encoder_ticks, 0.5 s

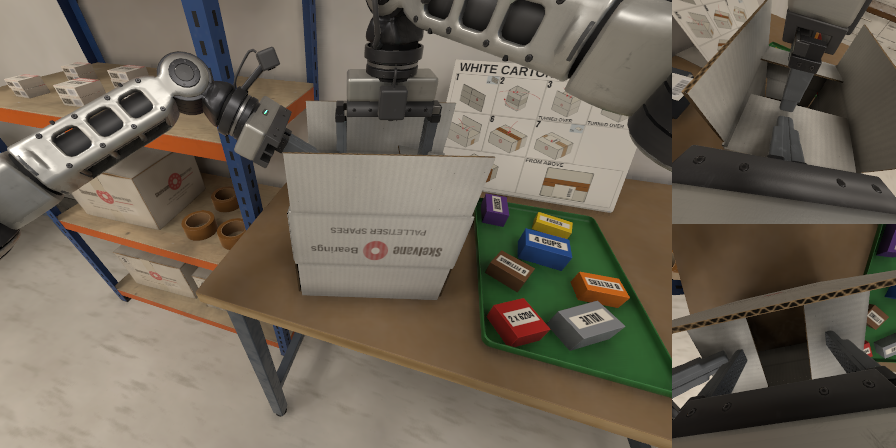R joints 104 0 -90 52 -80 99 44, 526 11 209, 0 -1 -100, 14 -99 1, 110. L joints 70 47 -57 90 116 -66 132, 514 103 201, 12 -83 -54, -99 -14 0, 0. Torso joints 324. Base. Head 10 41. Camera 122 14 425, 74 13 -66, 17 -99 0
3230,2046,1028,2637,1140,3177,2553,110,2843,2579,1395,3070,3372,1301,3554,0,324,0,0,2048,2158,2519

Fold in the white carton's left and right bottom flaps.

3207,2049,1021,2654,1133,3152,2564,110,2841,2587,1396,3070,3373,1292,3548,0,324,0,0,2048,2157,2519
